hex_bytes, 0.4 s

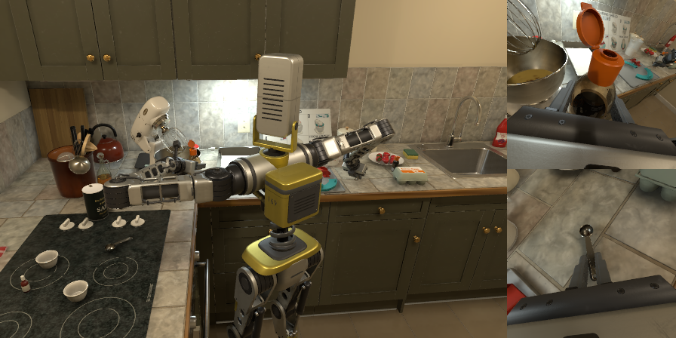R 560 820 1696, 43 75 51, 77 0 -64, 15. L -238 632 1406, 42 34 84, 89 0 -45, 59. Base. Camera 842, 0 42 91, 100 -1 0

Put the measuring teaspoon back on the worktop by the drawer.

7DF7FD828800800800FFF8008008008008008008DE800800800
